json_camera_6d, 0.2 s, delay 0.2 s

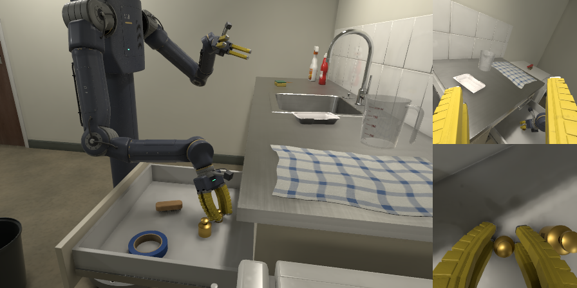R 17 248 945, 33 94 0, -70 24 -68, 29. L 97 -419 1211, 53 37 -76, -75 -21 -62, 110. Camera 586, 2 -94 -35
{"right": {"position": [0.017, 0.248, 0.945], "rotation": [0.639, -0.226, -0.735, -0.696, 0.239, -0.678], "gripper": 0.029}, "left": {"position": [0.097, -0.419, 1.211], "rotation": [0.391, -0.904, -0.171, -0.754, -0.208, -0.623], "gripper": 0.110}}

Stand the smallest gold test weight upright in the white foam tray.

{"right": {"position": [0.017, 0.234, 0.940], "rotation": [0.639, -0.226, -0.735, -0.696, 0.237, -0.678], "gripper": 0.000}, "left": {"position": [0.098, -0.419, 1.211], "rotation": [0.391, -0.904, -0.171, -0.754, -0.208, -0.623], "gripper": 0.110}}
